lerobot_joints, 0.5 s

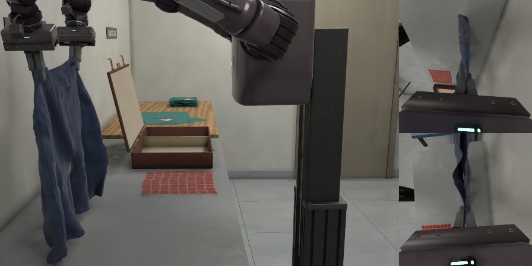R joints 119 25 -112 57 -84 45 33, 620 -159 481, 1 37 -93, 100 0 1, 3. L joints 118 25 -113 56 -84 46 33, 620 162 480, 0 -38 -93, 100 0 0, 3. Torso joints 876. Base. Camera 246 1239 571, -1 -98 -21, -100 1 0
{"right_j1.pos": 118.5, "right_j2.pos": 24.9, "right_j3.pos": -112.0, "right_j4.pos": 57.0, "right_j5.pos": -83.5, "right_j6.pos": 44.8, "right_j7.pos": 33.2, "right_grip.pos": 3, "left_j1.pos": 118.4, "left_j2.pos": 24.6, "left_j3.pos": -112.6, "left_j4.pos": 56.1, "left_j5.pos": -83.9, "left_j6.pos": 45.8, "left_j7.pos": 32.6, "left_grip.pos": 3, "t1.pos": 875.9, "forward.pos": 0.0, "left.pos": 0.0, "turn_left.pos": 0.0}

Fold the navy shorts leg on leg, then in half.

{"right_j1.pos": 118.9, "right_j2.pos": 25.9, "right_j3.pos": -111.4, "right_j4.pos": 58.4, "right_j5.pos": -83.6, "right_j6.pos": 44.3, "right_j7.pos": 33.8, "right_grip.pos": 0, "left_j1.pos": 118.8, "left_j2.pos": 25.5, "left_j3.pos": -111.9, "left_j4.pos": 57.6, "left_j5.pos": -84.0, "left_j6.pos": 45.2, "left_j7.pos": 33.3, "left_grip.pos": 0, "t1.pos": 876.0, "forward.pos": 27.2, "left.pos": 3.9, "turn_left.pos": 0.0}
